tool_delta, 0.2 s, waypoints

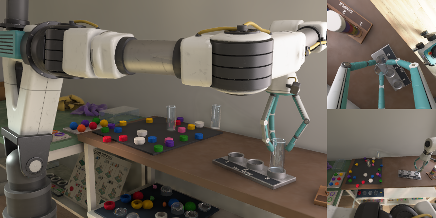R 309 291 874, 0 100 0, -89 0 46, 38, tips 0 -26 199, 21 12 199, -22 13 199. Base. Camera 388, 0 21 98, 100 0 0

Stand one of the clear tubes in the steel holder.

R500501484500500500508t500495500i505503500m495503500 B500500500
